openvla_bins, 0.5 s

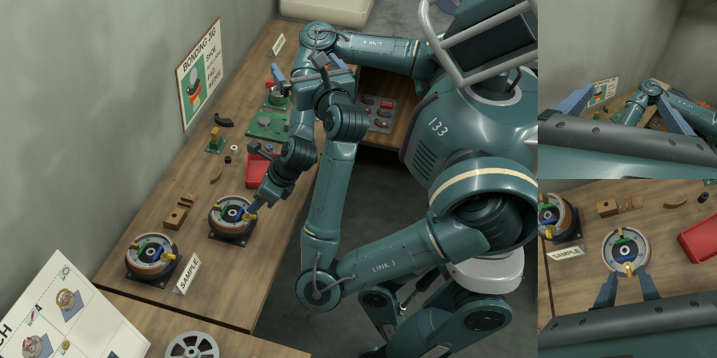R -32 56 1303, -46 52 72, 32 -66 68, 36. L 70 -223 1075, -29 -62 73, 96 -21 20, 110. Base. Camera 1888, 0 -72 -70

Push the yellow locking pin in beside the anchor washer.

136 107 103 128 128 128 84 128 128 128 128 128 128 255 128 128 128
